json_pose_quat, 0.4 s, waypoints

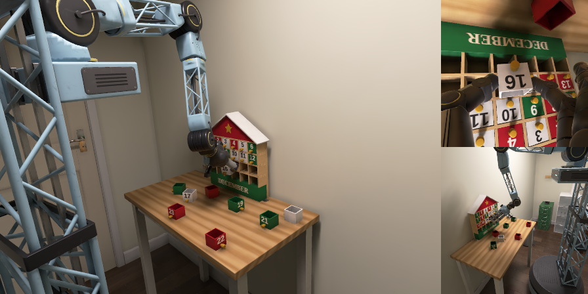R 683 -13 156, 75 14 -64, -5 99 15, 46, tips 0 -36 176, 30 99 175, 0 33 178, -30 94 177. Camera -294 -697 562, 78 57 -25, 57 -82 -7
{"arm": {"position": [0.683, -0.013, 0.156], "rotation": [0.414, 0.007, 0.907, 0.082], "gripper": 0.046, "thumb": [0.000, -0.036, 0.176], "index": [0.030, 0.099, 0.175], "middle": [0.000, 0.033, 0.178], "ring": [-0.030, 0.094, 0.177]}}

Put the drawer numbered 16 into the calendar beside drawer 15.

{"arm": {"position": [0.685, -0.013, 0.156], "rotation": [0.414, 0.007, 0.907, 0.081], "gripper": 0.031, "thumb": [0.000, -0.023, 0.173], "middle": [0.000, 0.015, 0.173]}}
